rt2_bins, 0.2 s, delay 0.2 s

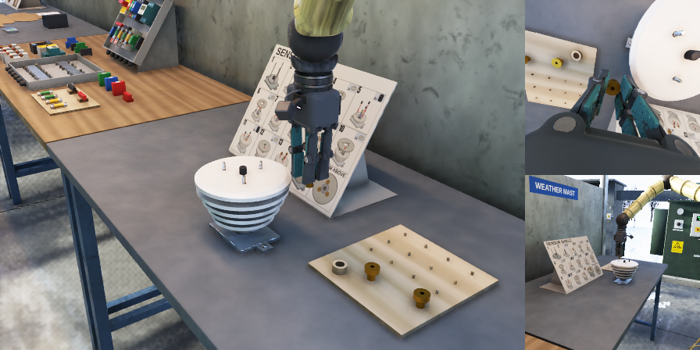R 644 -465 160, 1 0 -100, 49 87 0, 21. Camera -137 -812 555, 78 44 -43, 49 -87 0

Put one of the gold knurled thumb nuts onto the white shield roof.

0 114 155 138 129 127 172 228
